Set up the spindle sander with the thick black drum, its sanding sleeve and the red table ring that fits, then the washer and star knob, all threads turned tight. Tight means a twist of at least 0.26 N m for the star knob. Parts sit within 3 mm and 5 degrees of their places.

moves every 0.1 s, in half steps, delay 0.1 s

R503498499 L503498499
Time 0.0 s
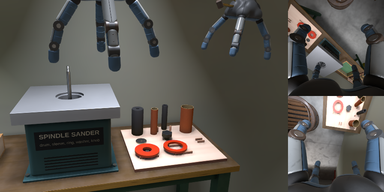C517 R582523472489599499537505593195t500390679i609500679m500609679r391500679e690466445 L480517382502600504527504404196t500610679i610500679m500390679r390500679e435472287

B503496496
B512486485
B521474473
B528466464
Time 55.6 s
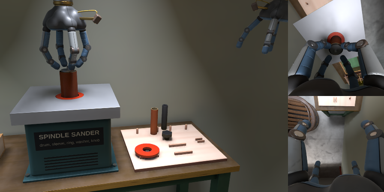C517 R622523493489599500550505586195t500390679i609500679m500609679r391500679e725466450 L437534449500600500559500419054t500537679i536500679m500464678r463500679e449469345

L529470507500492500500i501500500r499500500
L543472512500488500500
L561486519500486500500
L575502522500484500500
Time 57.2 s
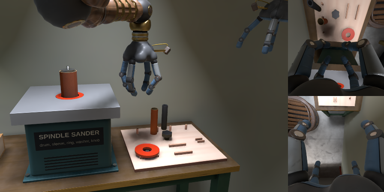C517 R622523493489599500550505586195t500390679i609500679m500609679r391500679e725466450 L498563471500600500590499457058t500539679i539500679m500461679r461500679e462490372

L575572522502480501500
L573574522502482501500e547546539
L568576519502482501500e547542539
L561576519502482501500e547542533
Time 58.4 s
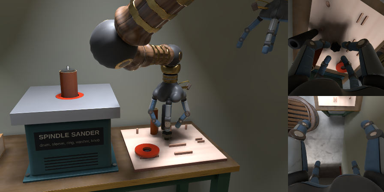C517 R622523493489599500550505586195t500390679i609500679m500609679r391500679e725466450 L526600481501600500599499486058t500539679i539500679m500461679r461500679e483512387

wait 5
L501500498
hold
hold
hold
L499508497
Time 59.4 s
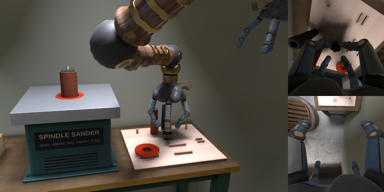C517 R622523493489599500550505586195t500390679i609500679m500609679r391500679e725466450 L526601481501600500599499486058t500539679i539500679m500461679r461500679e483512387

L499522497
L501534496
L501538498t500498500i498500500m500503500r502500500
L501530498t500496500i495500500m500506500r505500500
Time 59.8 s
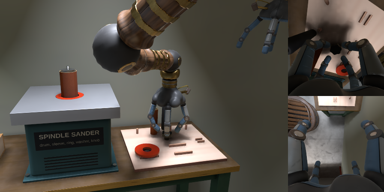C517 R622523493489599500550505586195t500390679i609500679m500609679r391500679e725466450 L526607481501600500599499486058t500539679i539500679m500461679r461500679e485514386

L501520498t500496500
L501508498t500496500i495500500m500506499r505500500
Lt500496500i495500500m500506500r505500500
Lt500496500i495500500m500505500r505500500
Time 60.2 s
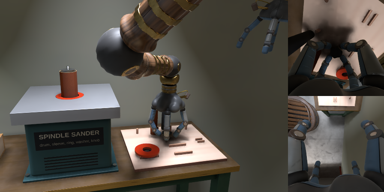C517 R622523493489599500550505586195t500390679i609500679m500609679r391500679e725466450 L526611481501600500599499486047t500534679i533500679m500468679r466500679e487516386

Lt500496500i495500500m500505500r505500500
Lt500496501i500500499m500506500r500500499
Lt500496500i500500499m500501499r500500499
Lt500498499i494500498m500505498r506500498
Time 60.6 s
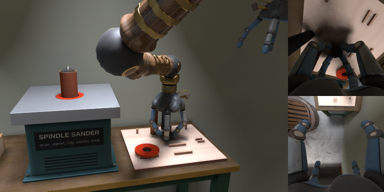C517 R622523493489599500550505586195t500390679i609500679m500609679r391500679e725466450 L526611481501600500599499486039t500530679i532500679m500472680r468500679e487516386

Lt500493495i485500494m500513493r515500494
Lt500488493i478500490m500521489r522500490
L503496497t500487493i478500489m500522488r522499489
L503492497m500521489
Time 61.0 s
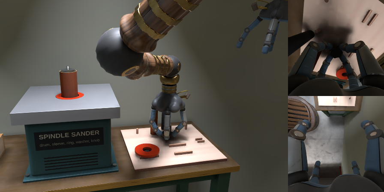C517 R622523493489599500550505586195t500390679i609500679m500609679r391500679e725466450 L526611481501600500599499486036t500529678i530500679m500473679r470501679e487516386

L501484498r521499490e496488511
L498476499m499520490
L501470498i479499490
L503466497
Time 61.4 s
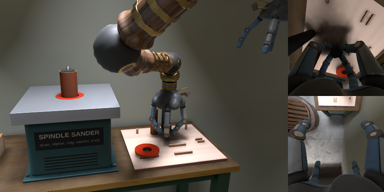C517 R622523493489599500550505586195t500390679i609500679m500609679r391500679e725466450 L526607481501600500599500486036t500529678i530501678m501473678r470500678e485515386

L501462498
L499458497500498500500
L494454498500494500500
L491448495499490502500e487480506
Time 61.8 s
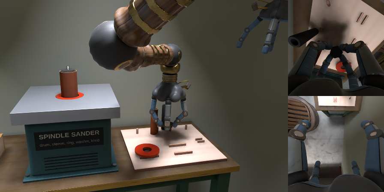C517 R622523493489599500550505586195t500390679i609500679m500609679r391500679e725466450 L526599481501600501599499488036t500529678i530500678m500473678r470500678e483513386

L480442490498484499500e481478499
L469434486498478499500e478482490
L455426483500472500500e475482482
L446424479500470500500e473480477
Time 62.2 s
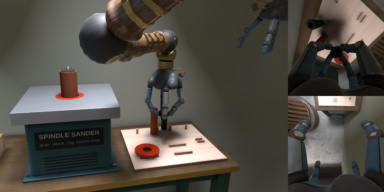C517 R622523493489599500550505586195t500390679i609500679m500609679r391500679e725466450 L520585479500600500600500502036t500529678i530500678m500473678r470500678e479509383

L438424476498468499500e473480477
L435426475498466499500e473480475
L433426474498466499500e473478475
L431428474499468502500e475478475
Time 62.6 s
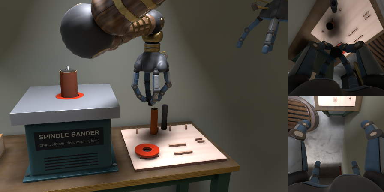C517 R622523493489599500550505586195t500390679i609500679m500609679r391500679e725466450 L506569474501600501596499527036t500528678i530500678m500473678r470500678e472505375

L429432473499468502500e477478476
L427434472498466499500e477476476
L425434473498466499500
L425436473499468502500e470458478
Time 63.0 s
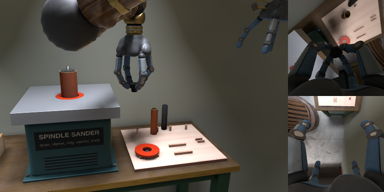C517 R622523493489599500550505586195t500390679i609500679m500609679r391500679e725466450 L489554468501600501586499551036t500528678i530500678m500473678r470500678e466500367

L425438471499468502500e462440477
L423438471498466499500e470450478
L422440470498466499500e476460478
L422442470500468500500e471442474
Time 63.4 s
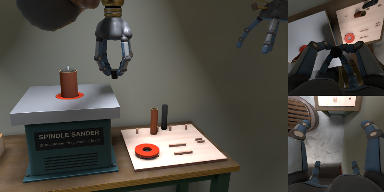C517 R622523493489599500550505586195t500390679i609500679m500609679r391500679e725466450 L469539461501600500568499573036t500528678i530500678m500473678r470500678e457489358

L420444469499468502500e472440472
L418446469499466502500e481456478
L420456469500468500500e487472482
L422464470500470500500
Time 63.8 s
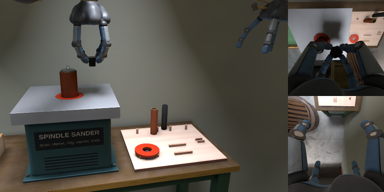C517 R622523493489599500550505586195t500390679i609500679m500609679r391500679e725466450 L453529455501600500550499587036t500528678i530500678m500473678r470500678e453480353

L433478474499474502500
L446490479499478502500
L463500484499484502500
L478506490499488502500
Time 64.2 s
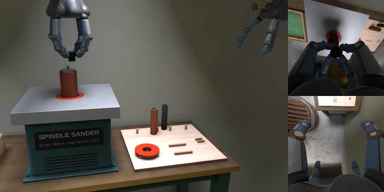C517 R622523493489599500550505586195t500390679i609500679m500609679r391500679e725466450 L439525450501600500533500595036t500528678i530500678m500473678r470500678e452477349

L491508495e500498500
L500504496500498500500
L501500496
hold
